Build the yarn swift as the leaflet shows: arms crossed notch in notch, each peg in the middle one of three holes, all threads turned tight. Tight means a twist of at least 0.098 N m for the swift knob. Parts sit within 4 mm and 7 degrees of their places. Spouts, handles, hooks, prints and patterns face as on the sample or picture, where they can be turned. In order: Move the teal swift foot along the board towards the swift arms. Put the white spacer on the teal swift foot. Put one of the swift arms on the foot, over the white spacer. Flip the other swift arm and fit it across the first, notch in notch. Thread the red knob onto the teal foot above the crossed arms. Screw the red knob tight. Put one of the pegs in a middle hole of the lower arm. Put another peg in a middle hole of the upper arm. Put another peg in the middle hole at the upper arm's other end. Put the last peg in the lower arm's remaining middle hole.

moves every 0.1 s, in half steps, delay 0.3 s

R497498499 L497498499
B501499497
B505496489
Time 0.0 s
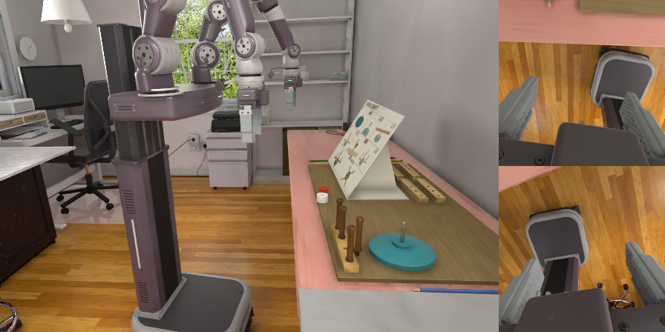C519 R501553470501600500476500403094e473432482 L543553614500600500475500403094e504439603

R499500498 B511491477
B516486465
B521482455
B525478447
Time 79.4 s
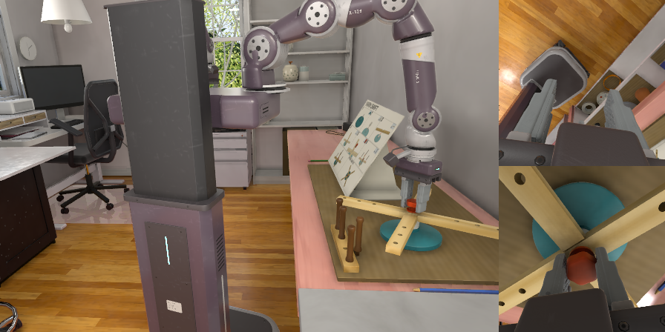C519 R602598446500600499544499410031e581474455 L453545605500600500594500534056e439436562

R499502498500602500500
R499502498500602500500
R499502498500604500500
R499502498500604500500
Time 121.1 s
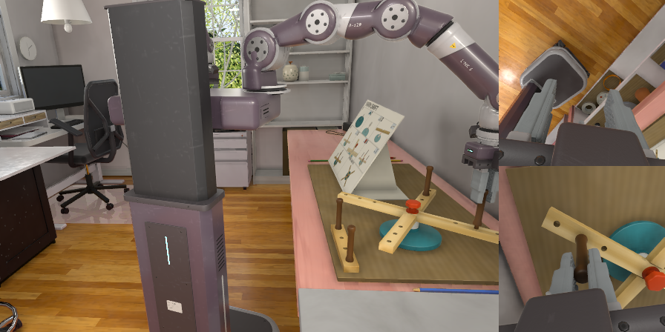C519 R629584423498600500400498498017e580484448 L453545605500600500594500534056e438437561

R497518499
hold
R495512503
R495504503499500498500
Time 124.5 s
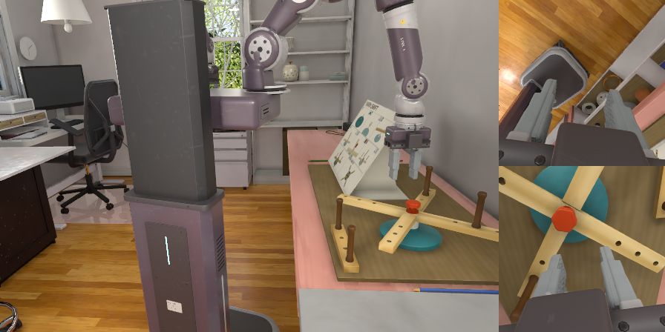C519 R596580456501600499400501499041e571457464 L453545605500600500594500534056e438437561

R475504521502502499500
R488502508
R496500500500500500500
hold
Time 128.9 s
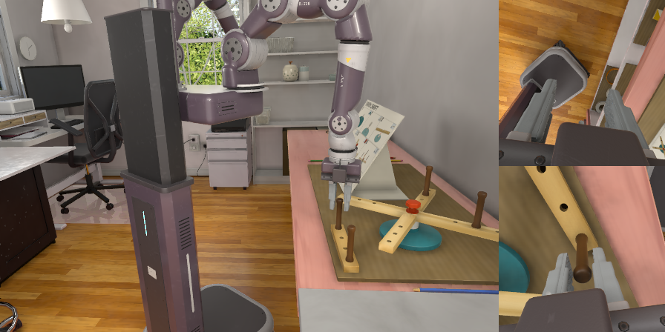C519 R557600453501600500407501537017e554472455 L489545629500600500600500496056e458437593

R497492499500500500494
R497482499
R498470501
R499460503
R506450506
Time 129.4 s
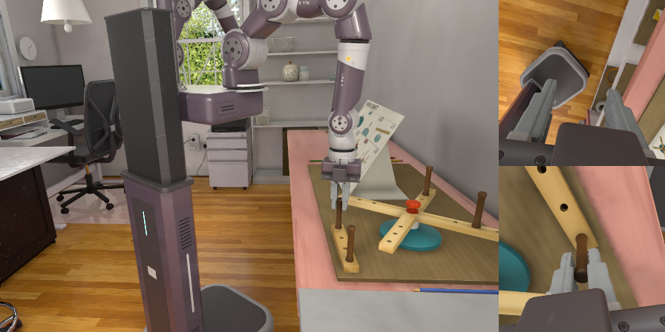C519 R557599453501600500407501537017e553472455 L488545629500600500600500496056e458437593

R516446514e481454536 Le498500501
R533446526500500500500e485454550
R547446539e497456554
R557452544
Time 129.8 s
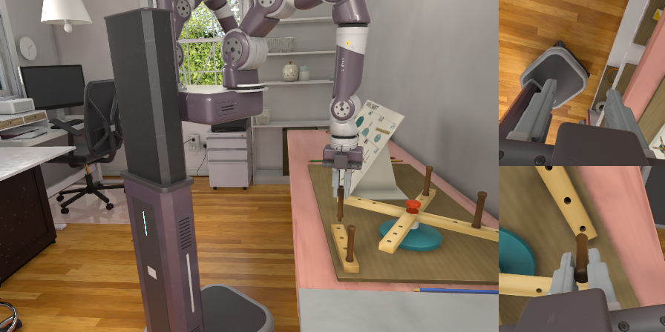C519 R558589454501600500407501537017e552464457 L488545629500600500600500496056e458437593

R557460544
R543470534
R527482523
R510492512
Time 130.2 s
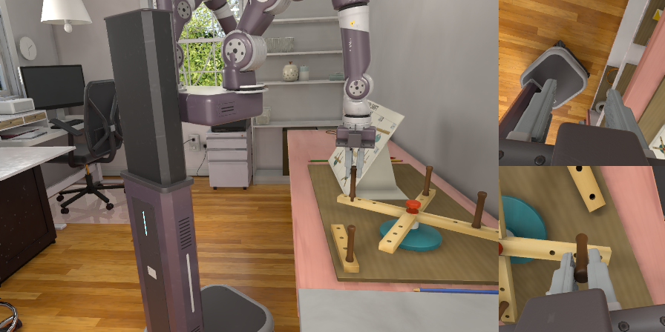C519 R569579462501600499407501537017e550455469 L488545629500600500600500496056e458437593

R500496504
hold
hold
hold
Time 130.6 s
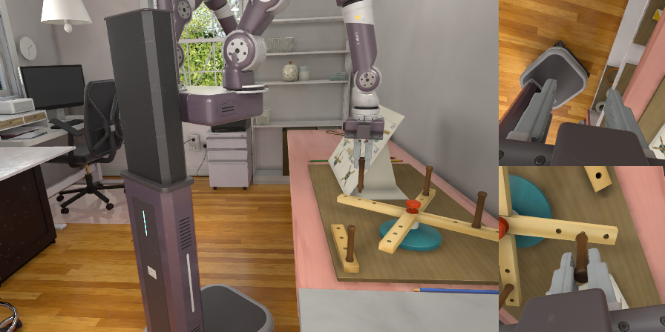C519 R575575466501600500407501537017e552452474 L488545629500600500600500496056e458437593

hold
hold
R496498498
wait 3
R498500501
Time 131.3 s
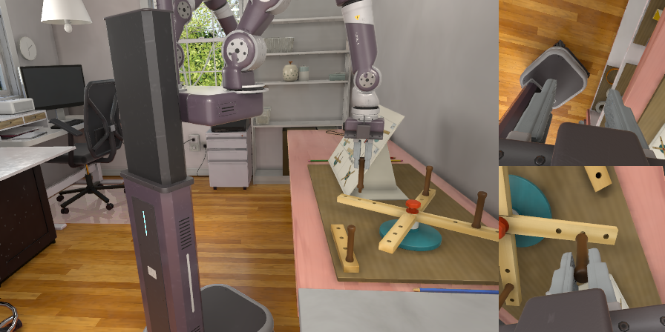C519 R575576466501600500407501537017e552452474 L488545629500600500600500496056e458437593

R499506503
R500512507
R501516509
R501518509
R499518506
R498518504499500498500
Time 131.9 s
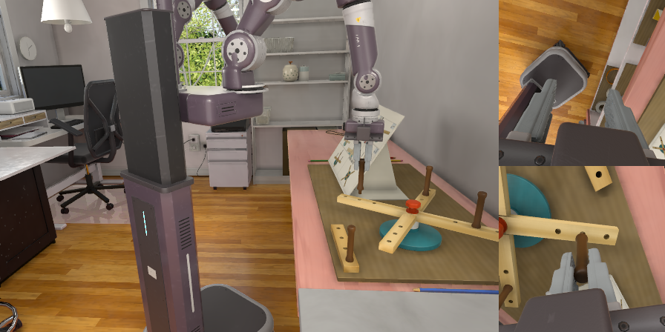C519 R575577466501600500407501537017e553454474 L488545629500600500600500496056e458437593

R497518502
R496518500496500498500
R496520500495500496500
R496522500
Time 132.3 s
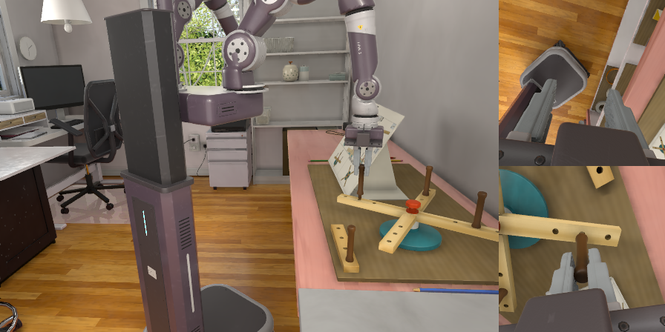C519 R575582468501600500407501537017e555457475 L489545629500600500600500496056e458437593

R497522499
R497518499499500498500
R497514499
R500510500
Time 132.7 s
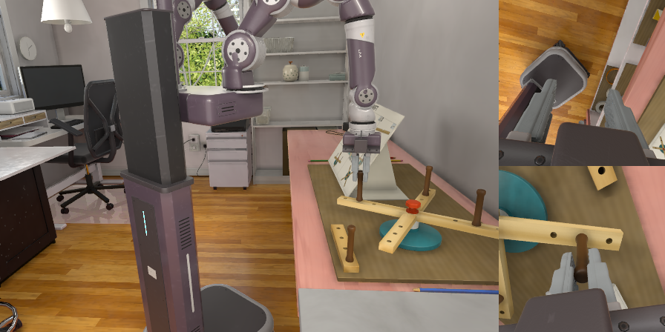C519 R575586468503600497407503537017e557461475 L488545629500600500600500496056e458437593

R502506499502500503500
R501498497505500504500
R501492497
R499490498502500503500
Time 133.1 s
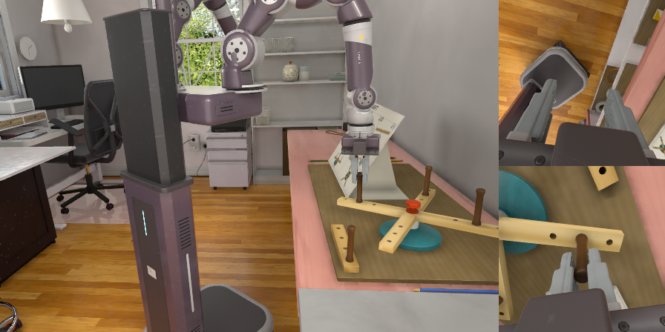C519 R575587469504600497407505537017e556462476 L488545629500600500600500496056e458437593

R499490498
R497492499
hold
hold
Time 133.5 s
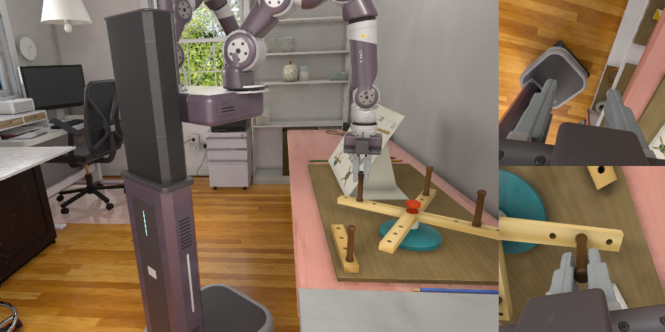C519 R575586468501600499407501537017e558461474 L489545629500600500600500496056e458437593

hold
R497498499500500500524
hold
hold
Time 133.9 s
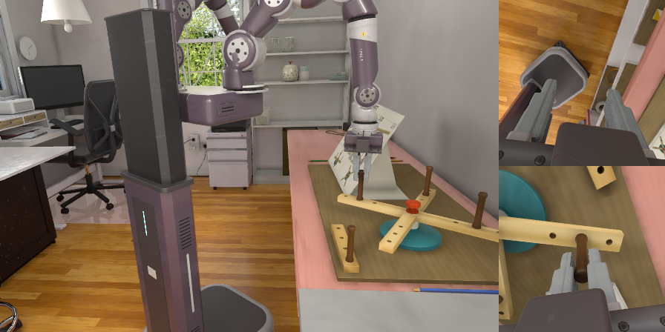C519 R575585468501600499407501537017e558460474 L489545629500600500600500496056e458437593

hold
R497492499
R497484499
R497470499
R496454498
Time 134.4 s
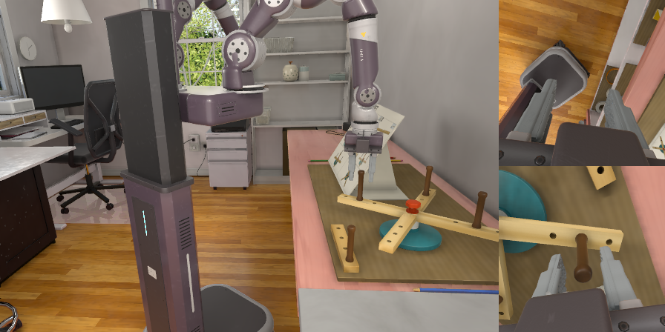C519 R575585468500600499407501537041e558460474 L488545629500600500600500496056e458437593

R489454483
R483466463
R474486441
R467506419
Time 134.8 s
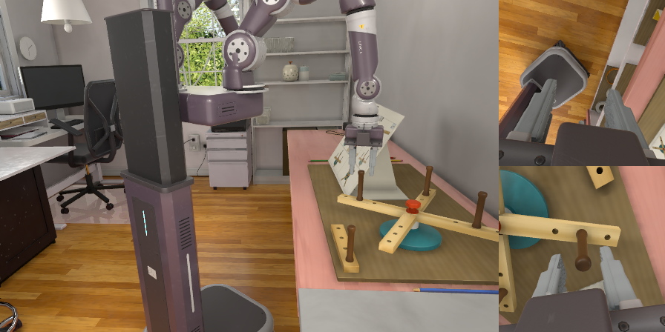C519 R575579468500600499407501537041e555455475 L489545629500600500600500496056e458437593

R461518406
R459520403
R459520403
R459520403
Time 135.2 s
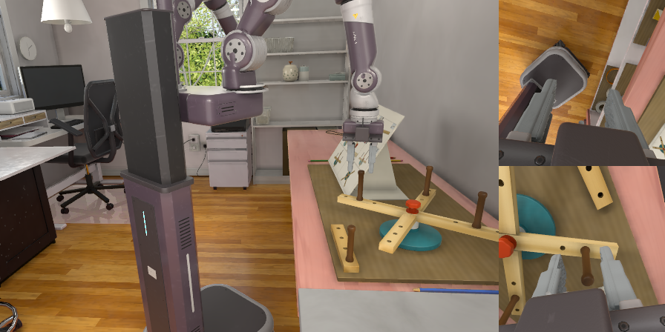C519 R570576456501600500407501537041e549452466 L488545629500600500600500496056e458437593

R460518405
R462518408
R467516424
R475510447
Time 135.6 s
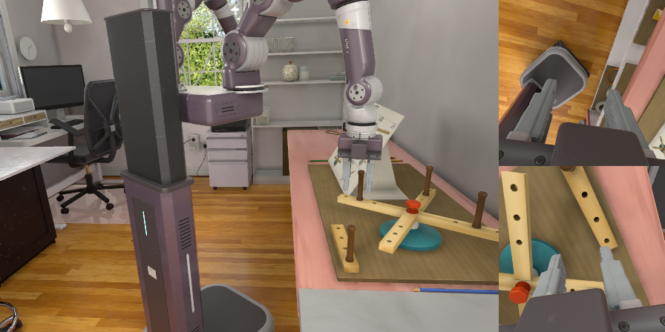C519 R562581435501600500407500537041e543457451 L488545629500600500600500496056e458437593

R485504469
R494502487
hold
hold
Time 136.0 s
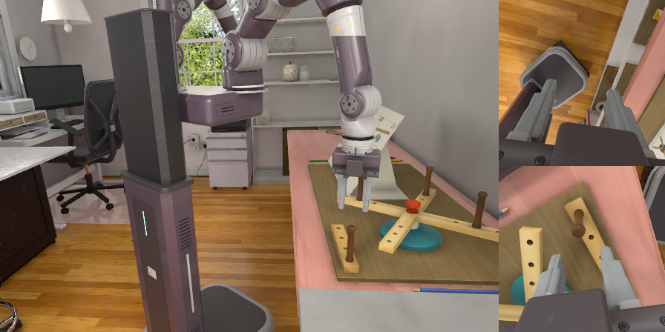C519 R555584418500600500407500537041e537462441 L488545629500600500600500496056e458437593

hold
hold
R496508498502500499500
R496520493
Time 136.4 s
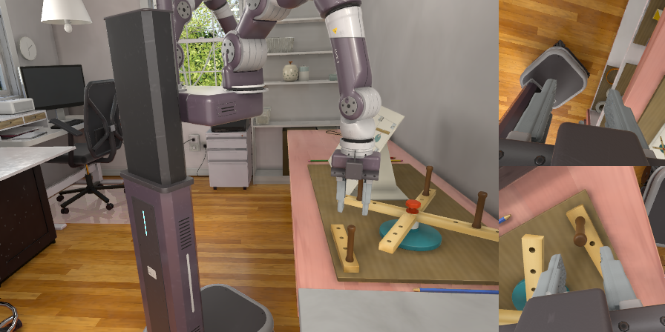C519 R554585417500600499407501537041e537463440 L488545629500600500600500496056e458437593

R496534491
R496544491
R496546493
R496540498499500498500
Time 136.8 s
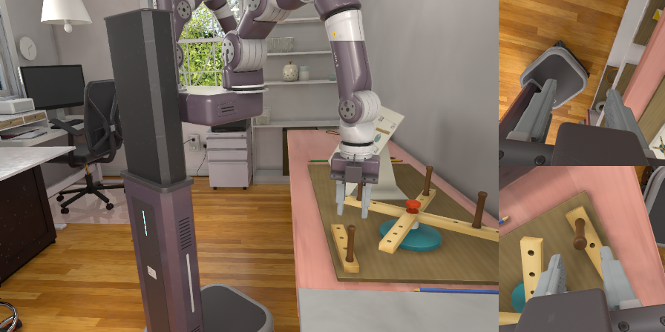C519 R554587416500600500407500537041e537465439 L488545629500600500600500496056e458437593

R498528501
R498518501
hold
R498500501
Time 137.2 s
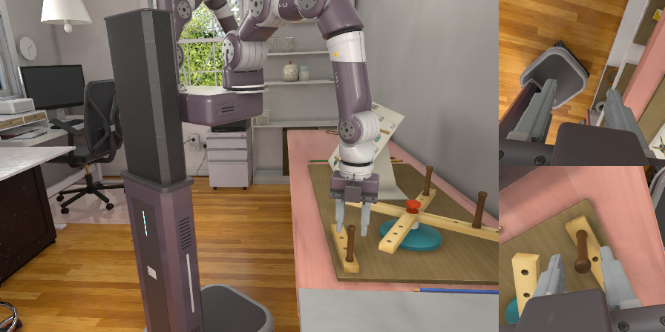C519 R553597414501600500407501537041e538474435 L488545629500600500600500496056e458437593

hold
hold
hold
hold
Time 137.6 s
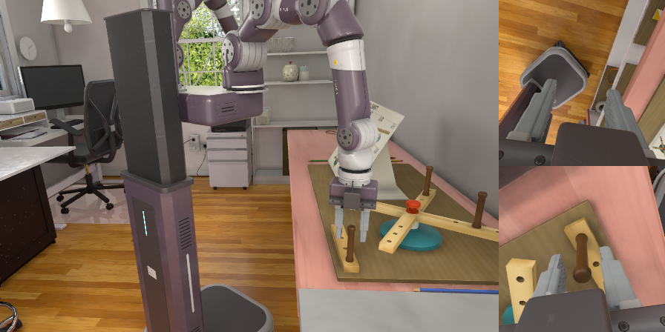C519 R553600415501600500407501537041e538477435 L488545629500600500600500496056e458437593

R497498499500500500472
hold
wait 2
R500494500
R500486500500500500494
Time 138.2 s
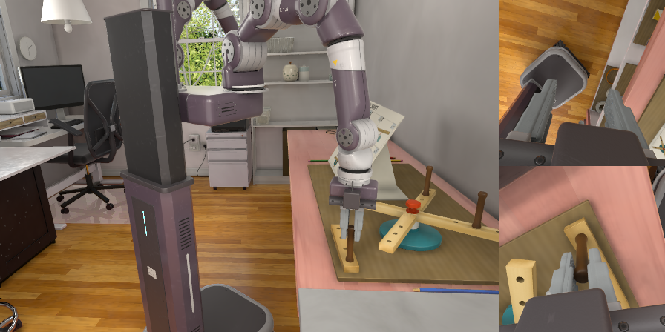C519 R553600414501600500407501537017e538477435 L488545629500600500600500496056e458437593

R498476501
R499462503
R508452505
R522446505
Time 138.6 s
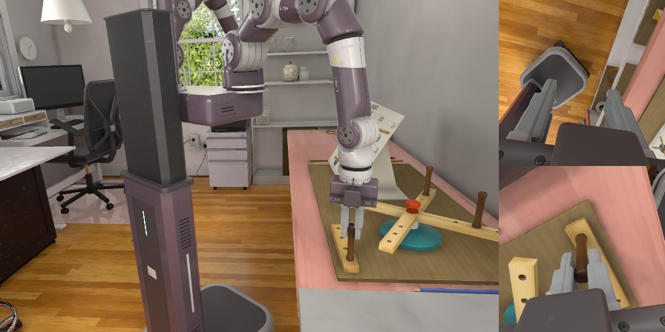C519 R553598414501600500407501537017e538476435 L488545629500600500600500496056e458437593

R540442507
R561440510
R576446510
R580458510
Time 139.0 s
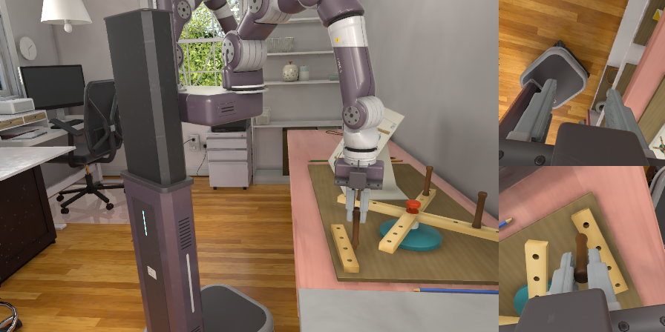C519 R557587415501600499407501537017e538467438 L488545629500600500600500496056e458437593

R571472507
R552484502
R526492500
R509496499
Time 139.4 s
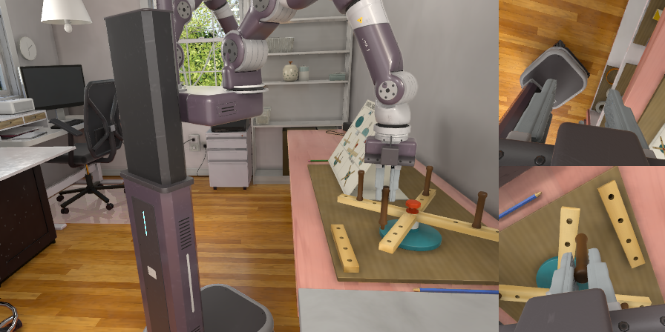C519 R574577417500600500407500537017e544462445 L488545629500600500600500496056e458437593

hold
hold
hold
R497502502
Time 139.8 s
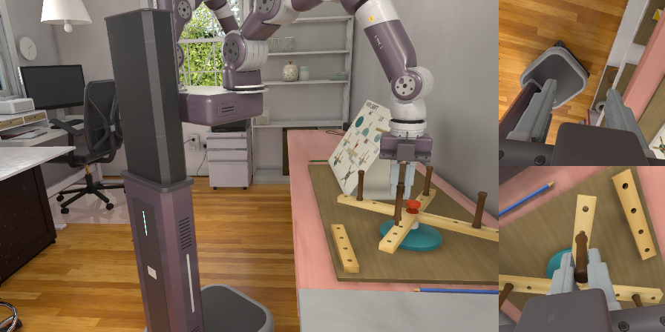C519 R579576417501600500407501537017e547463447 L488545629500600500600500496056e458437593

R498506504
R500512507
R503516508501500502500
R502518506
R499520506
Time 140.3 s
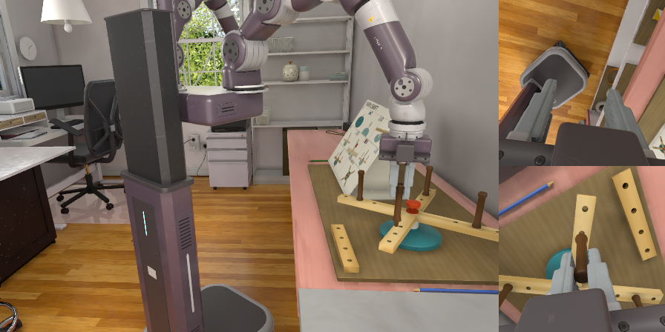C519 R579577417501600500407501537017e547464447 L488545629500600500600500496056e458437593

R497518502
R497516499
R496518498502500496500
R496522498
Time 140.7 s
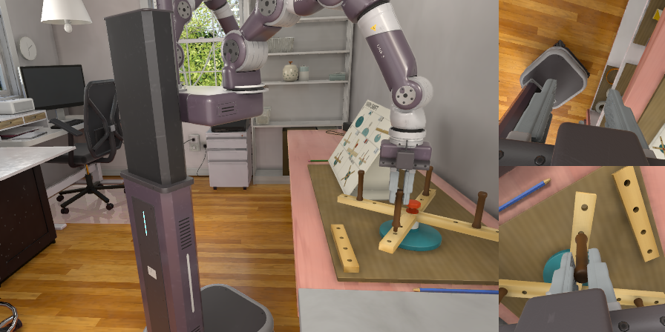C519 R580580418500600500407500537017e549467446 L488545629500600500600500496056e458437593

R497522499503500498500
R497522499
R497516499502500499500
R497514502
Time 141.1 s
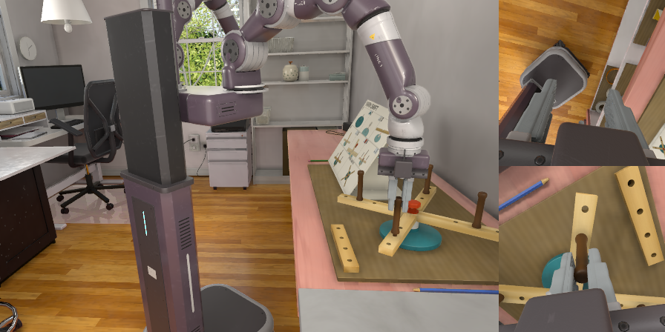C519 R579585418501600502407501537017e549471445 L488545629500600500600500496056e458437593

R498510504498500501500
R500504504
R500498504498500504500
R500492504
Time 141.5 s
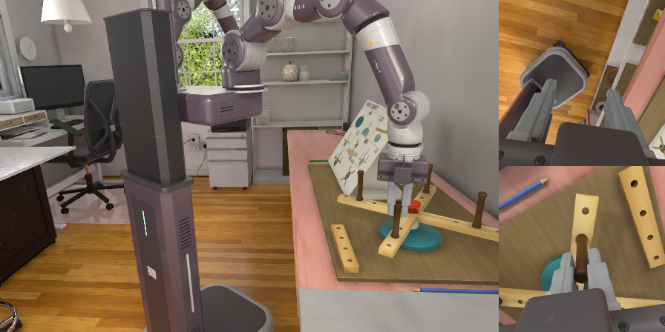C519 R579587418503600503407501537017e549473444 L488545629500600500600500496056e458437593

R498490504498500501500
R498490504498500501500
R498492501
hold
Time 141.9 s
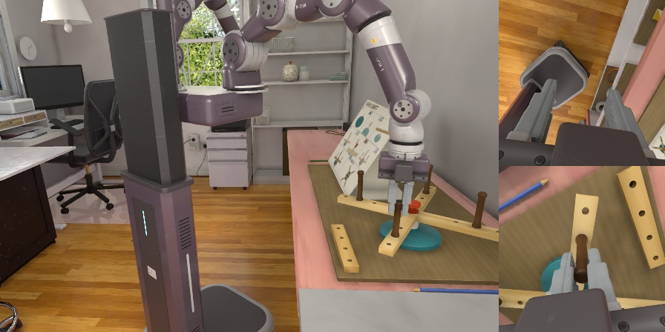C519 R580587418500600501407500537017e550472445 L488545629500600500600500496056e458437593

hold
R498498501500500500519
hold
hold
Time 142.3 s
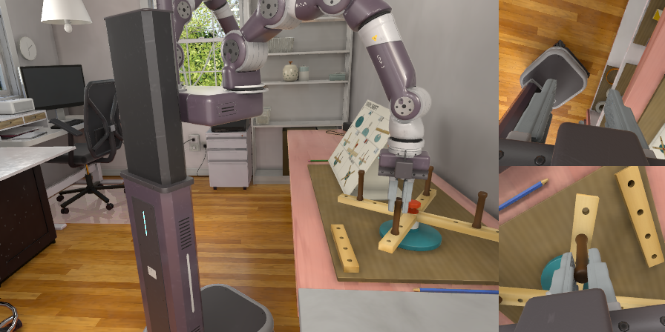C519 R580586419500600500407500537017e550471446 L488545629500600500600500496056e458437593

hold
R497496499
R497490499
R498480501
R498466501
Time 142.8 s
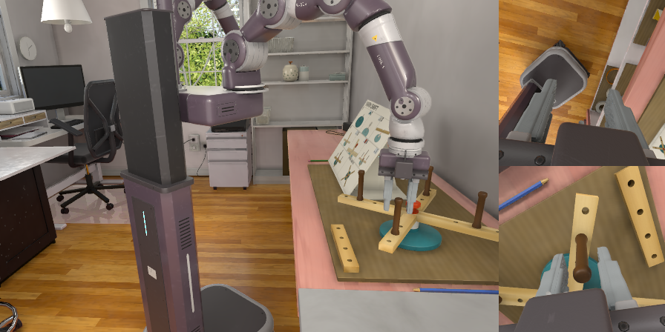C519 R580586419500600500407500537036e550471446 L488545629500600500600500496056e458437593

R497454502
R490444507
R481440515
R469440525
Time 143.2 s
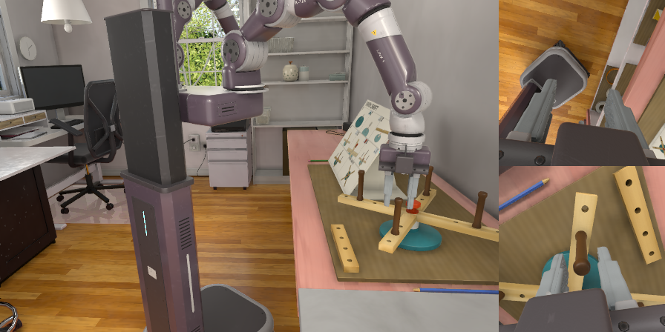C519 R580582419500600500407500537036e549467446 L488545629500600500600500496056e458437593

R460438533
R456440538
R456442538
R466456529
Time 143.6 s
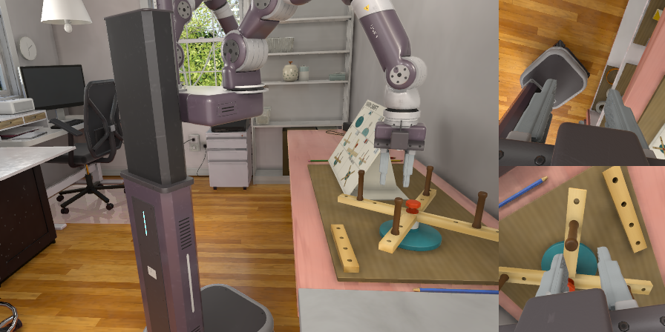C519 R576569422500600500407500537036e544456450 L488545629500600500600500496056e458437593

R478474517
R488488508
hold
hold
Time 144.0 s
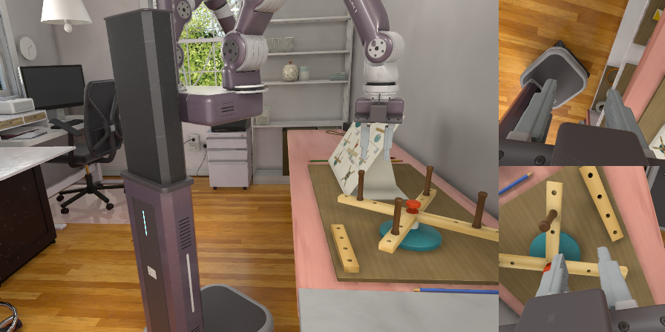C519 R568557429500600500407501537036e537444457 L488545629500600500600500496056e458437593

hold
hold
hold
hold
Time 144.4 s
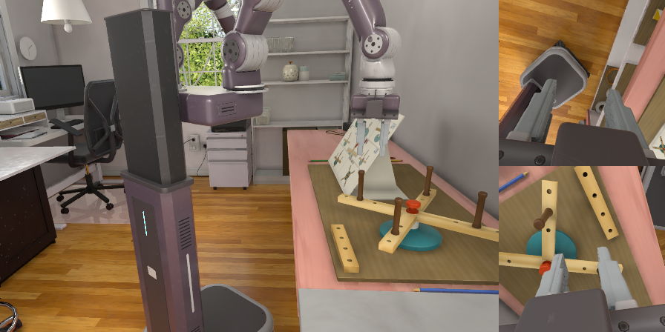C519 R567556430500600500407500537036e536442458 L488545629500600500600500496056e458437593

hold
hold
hold
hold
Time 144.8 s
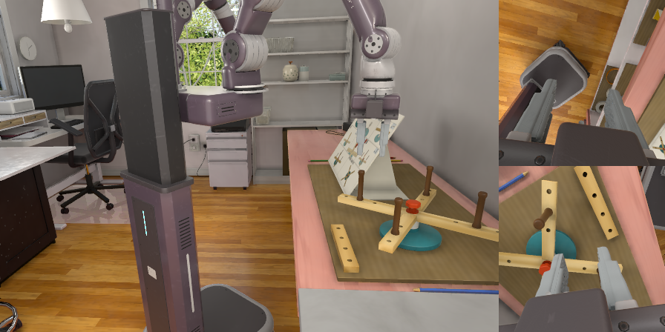C519 R567556430500600500407500537036e536442458 L488545629500600500600500496056e458437593

hold
hold
hold
hold
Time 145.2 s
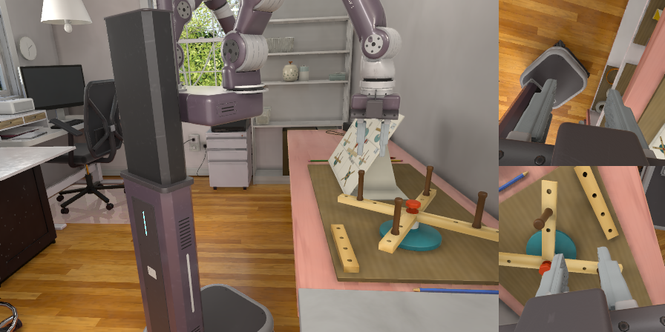C519 R567556430500600500407500537036e536442458 L488545629500600500600500496056e458437593

done
